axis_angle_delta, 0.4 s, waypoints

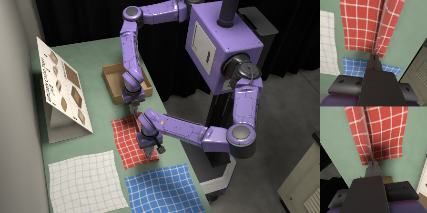R 444 29 68, 0 0 -100, 100 0 0, 3. L 446 266 68, -1 0 -100, -100 0 1, 3. Base. Camera 706 937 1185, -26 -60 -75, -94 33 7

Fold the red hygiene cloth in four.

right position: 3.8 -0.2 -2.6; gripper: 0.5
left position: 3.7 0.0 -2.6; rotation: 0.08 -1.00 0.02 0.3; gripper: 0.5
base: 0.0 0.0 0.0
